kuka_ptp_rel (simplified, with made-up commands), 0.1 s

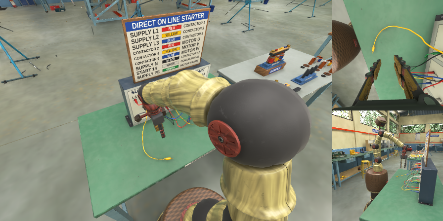R joints -4 -10 28 107 -11 56 103, 461 -10 178, -1 -16 -99, 100 -3 -1, 43. Torso joints 170. Base. Head -25 46. Camera 48 157 803, 63 -30 -72, -43 -90 0

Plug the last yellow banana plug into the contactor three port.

PTP_REL {A1 0.19, A2 -0.87, A3 1.61, A4 2.23, A5 0.17, A6 -2.40, A7 4.11}
